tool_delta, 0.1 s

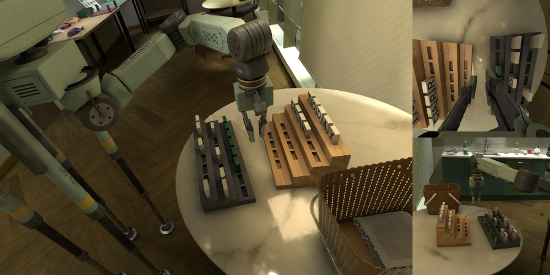R 57 415 468, 1 100 1, -100 1 -5, 17. Base. Camera 1346, -13 65 75, 98 19 0

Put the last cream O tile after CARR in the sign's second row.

R515553498499501497500 B500500500
